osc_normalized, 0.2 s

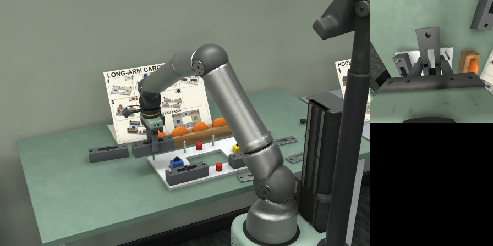R 221 -501 110, 0 0 -100, -1 -100 0, 42. Base. Camera 704 950 959, -35 -82 -45, -92 40 -3

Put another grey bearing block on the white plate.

[-0.225, -0.147, 0.038, 0.002, -0.002, 0.014, 0.42, 0.000, 0.000, 0.000]
